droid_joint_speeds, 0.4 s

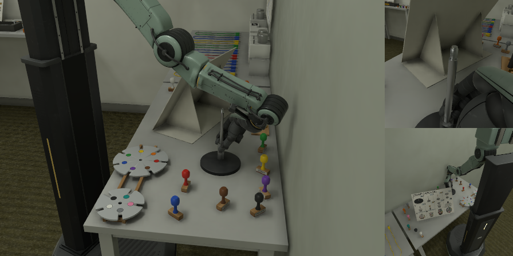R joints -4 36 36 25 -112 -103, 489 89 80, -44 -24 -86, -47 88 0, 20, tips 20 36 149, 31 75 150, 8 77 150, -13 49 80. Torso joints 798. Base. Camera 956 -896 728, -45 76 -47, 86 51 0

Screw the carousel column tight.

[0.06, -0.08, 0.15, 0.11, 0.00, 0.17, 0.99, 0.001, 0.014, -0.004, -0.001, -0.009, -0.003, 0.000, -0.006, -0.003, 0.000, 0.000, -0.003, 0.000, 0.000, 0.000, 0.000]
